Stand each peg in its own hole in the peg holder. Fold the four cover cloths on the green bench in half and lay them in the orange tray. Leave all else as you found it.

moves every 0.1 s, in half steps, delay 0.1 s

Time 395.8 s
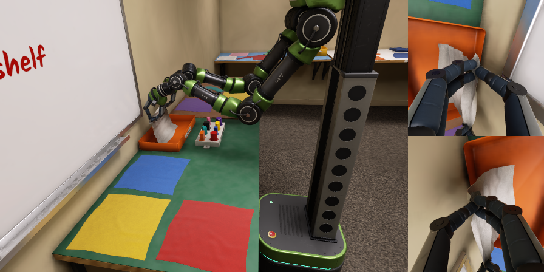C527 R441616577461591510588541476000t500494646i512506647m488505647e562596575 L432617530460592507410460514000t500508643i512493645m488492645e547599493

R541444501502500500500 L539444500498498500500
R541444501 L539444502
R539444502 L539444502
R540446504 L539446502
R540450506 L539448502500500500500
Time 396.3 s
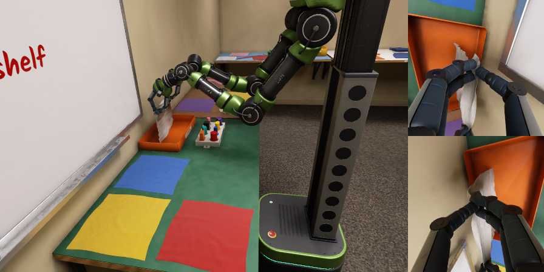C527 R449605577460591511588541477000t500494646i512506647m488505647e565598575 L439606531460591506410459514000t500508643i512493645m488492645e549600494

R540454506 L540452504
R539458508 L540458504
R540464506 L540464504
R540472504 L539472502
R541480499 L538480498
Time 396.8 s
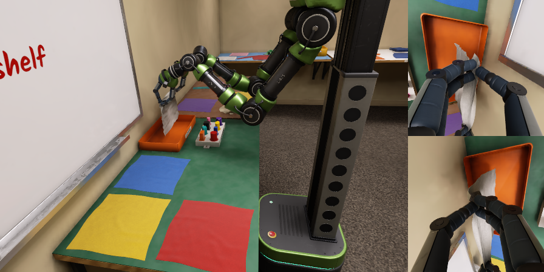C527 R456596579460591511588541477000t500494646i512506647m488505647e567599576 L447596531460591506410459514000t500508643i512493645m488492645e550601495

R538488498 L538488496
R532492497 L532494495
R524496497 L524496497m500502499
L514498499
hold
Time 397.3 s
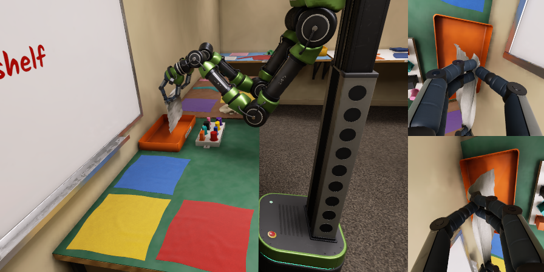C527 R463593578460591511588541477000t500494646i512506647m488505647e570601576 L454594531460591506410459514000t500508643i512493645m488492645e554603494

hold
hold
hold
hold
hold
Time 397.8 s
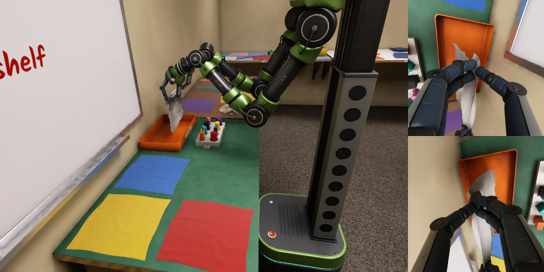C527 R464594578461591511588541477000t500494646i512506647m488505647e570601576 L454594531460591506410459514000t500508643i512493645m488492645e554603494

hold
hold
hold
hold
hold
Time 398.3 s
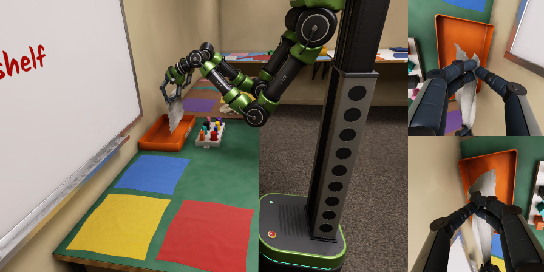C527 R464594578461591511588541477000t500494646i512506647m488505647e570601576 L454594531460591506410459514000t500508643i512493645m488492645e554603494

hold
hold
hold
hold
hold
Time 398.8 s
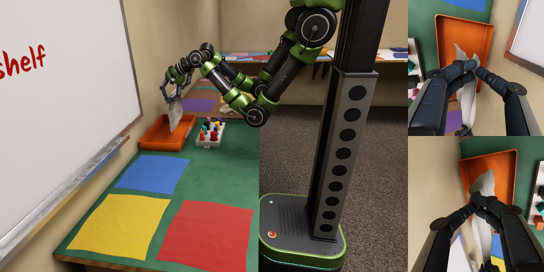C527 R464594578461591511588541477000t500494646i512506647m488505647e570601576 L454594531460591506410459514000t500508643i512493645m488492645e554603494

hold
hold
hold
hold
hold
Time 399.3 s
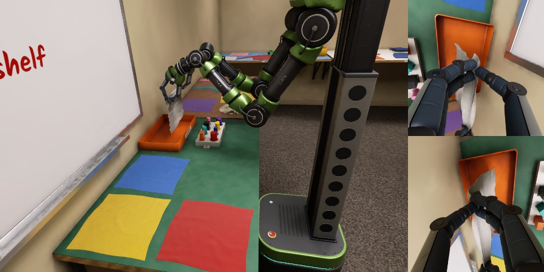C527 R464594578461591511588541477000t500494646i512506647m488505647e570601576 L454594531460591506410459514000t500508643i512493645m488492645e554603494

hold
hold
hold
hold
R502500500 L502504498
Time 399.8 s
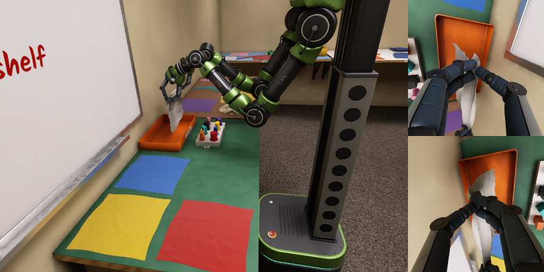C527 R464594578461591511588541477000t500494646i512506647m488505647e570601576 L454594531460591506410459514000t500508643i512493645m488492645e554603494

R503504497 L502510498
R503510495 L501522494
R504514491 L499532494
R502518491 L498542492
R502520489 L496546491
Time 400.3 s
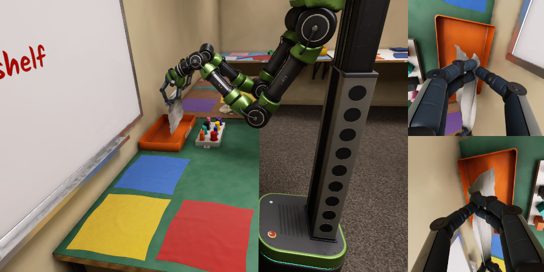C527 R464595577461591511588541477000t500494646i512506647m488505647e571602576 L454597530460591506410459514000t500508643i512493645m488492645e555604493

R498522492 L494546491
R494524493 L490544494
R483528498 L483540498
R474530502 L476540501
R466532505 L468536503
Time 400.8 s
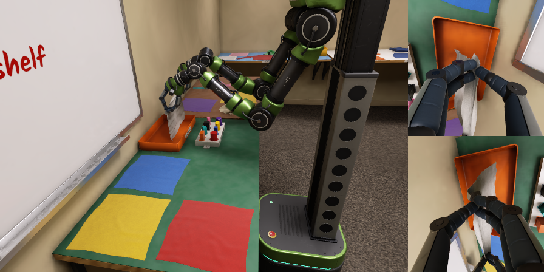C527 R463600576461591511588541477000t500494646i512506647m488505647e573603575 L452607529460591506410460514000t500508643i512493645m488492645e558606491

R462534506 L464534506
R461534507 L464534506
R461534509 L464532506
R461534509 L466532505
R463534508 L466532505
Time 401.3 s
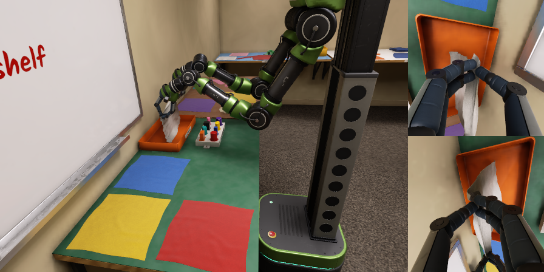C527 R455607577461591511588540477000t500494646i512506647m488505647e570601576 L445614530460591506410460514000t500508643i512493645m488492645e555604491

R461534509 L467534507
R463536508 L467532507
R463538508 L469532507
R463536508 L469532507
R465536508 L471530506
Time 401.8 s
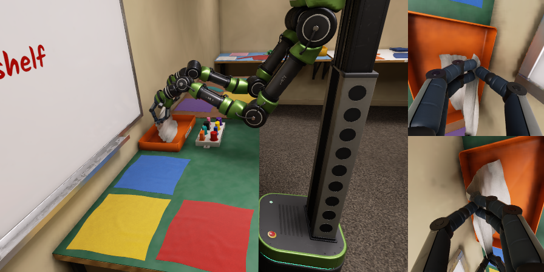C527 R446615579461591511588540477000t500494646i512506647m488505647e566598576 L437621531460591506410460514000t500508643i512493645m488492645e552602492

R467532509 L471528506
R473526508 L479524505
R481518506 L484516503
R490510502 L492508502
hold
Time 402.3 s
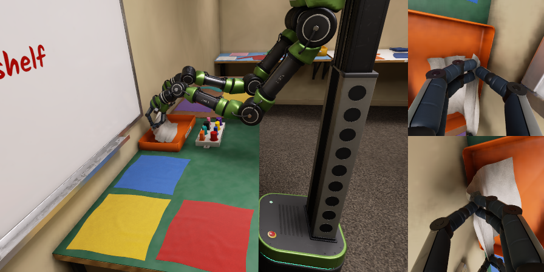C527 R440622580461591511589540477000t500494646i512506647m488505647e562596577 L431627533460591506410460514000t500508643i512493645m488492645e548600493

hold
hold
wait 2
R502502502 L504502501
R505508503500500498500 L506506501500500498500
R505518505499500494500 L509512504499500496500
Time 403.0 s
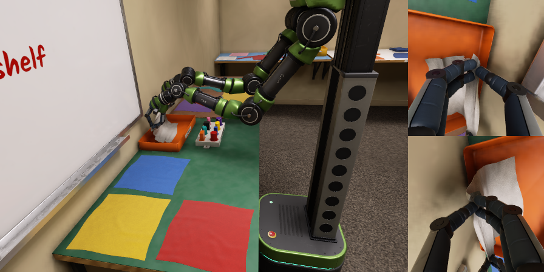C527 R439622580461591511588541477000t500494646i512506647m488505647e561595577 L431628533460591506410459514000t500508643i512493645m488492645e548600493

R506526509498500492500 L510518506498500492500
R506532511496500491500 L512524508498500490500
R506536511496500491500 L512526508498500490500
R506536511496500491500 L514528507500500490500
R508536510497500488500 L516526507500500490500
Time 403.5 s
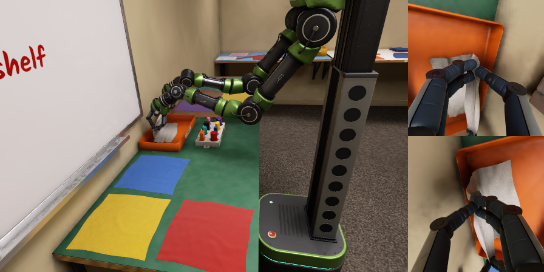C527 R440628582465593509590536476000t500494646i512506647m488505647e561595578 L433632534465593505408464514000t500508643i512492645m488492645e547599494

R510534510497498488500 L518526508499500486500
R513534512497496484500 L523526509497500484500
R513532513497492484500 L525524511496500482500
R516532515496492482500 L527526510496498482500
R515530513496490482500 L527524510498498482500
